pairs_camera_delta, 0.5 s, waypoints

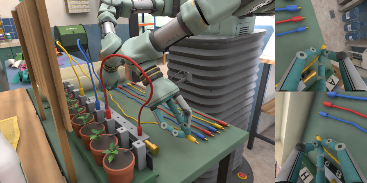R -147 -16 855, -26 53 81, 37 83 -42, 1, tips 0 -8 146, 9 3 146, -7 2 147. L 119 102 486, 50 86 -10, 56 -41 -72, 1, tips 0 8 145, 9 -4 146, -8 -3 146. Base. Camera 348, -5 -92 -38

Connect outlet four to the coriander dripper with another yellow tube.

R: position x=+23 y=-46 z=-59 rotation rx=-32.9 ry=+13.4 rz=-7.9 grip=-1 thumb thumb_x=+0 thumb_y=+4 thumb_z=-2 index index_x=-7 index_y=-2 index_z=-4 middle middle_x=+9 middle_y=-3 middle_z=-5 | L: position x=-14 y=-85 z=-28 rotation rx=+20.9 ry=-16.2 rz=+23.7 grip=-1 thumb thumb_x=+0 thumb_y=-3 thumb_z=-2 index index_x=-7 index_y=+2 index_z=-4 middle middle_x=+8 middle_y=+2 middle_z=-4 | base forward=+0 left=+0 turn_left=+0.0
